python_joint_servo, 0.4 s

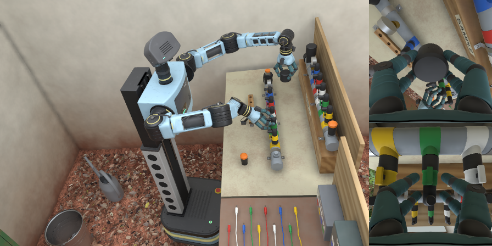R joints 95 -12 -123 88 -140 68 -153, 505 133 142, 77 13 -62, -16 99 1, 34, tips 19 -25 131, 19 25 131, -19 25 131, -19 -25 131. L joints 89 50 -78 66 -95 100 -10, 566 377 271, 0 0 -100, 91 -42 0, 40, tips 19 28 131, 19 -28 131, -19 -28 131, -19 28 131. Torso joints 731. Base. Camera 657 -1132 1380, -33 66 -67, 94 27 -20
right.servo_j([1.661, -0.218, -2.150, 1.534, -2.451, 1.179, -2.674])
right.gripper.move(0.034)
right.move_thumb(0.019, -0.025, 0.131)
right.move_index(0.019, 0.025, 0.131)
right.move_middle(-0.019, 0.025, 0.131)
right.move_ring(-0.019, -0.025, 0.131)
left.servo_j([1.556, 0.874, -1.359, 1.156, -1.660, 1.749, -0.167])
left.gripper.move(0.040)
left.move_thumb(0.019, 0.028, 0.131)
left.move_index(0.019, -0.028, 0.131)
left.move_middle(-0.019, -0.028, 0.131)
left.move_ring(-0.019, 0.028, 0.131)
torso.move(0.731)
base.move(0.000, 0.000, 0.000)

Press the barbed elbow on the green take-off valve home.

right.servo_j([1.662, -0.225, -2.150, 1.529, -2.442, 1.191, -2.678])
right.gripper.move(0.018)
right.move_thumb(0.019, -0.016, 0.131)
right.move_index(0.019, 0.017, 0.131)
right.move_middle(-0.019, 0.018, 0.131)
right.move_ring(-0.019, -0.018, 0.131)
left.gripper.move(0.025)
left.move_thumb(0.018, 0.013, 0.127)
left.move_index(0.020, -0.004, 0.123)
left.move_middle(-0.018, -0.003, 0.123)
left.move_ring(-0.018, 0.004, 0.122)
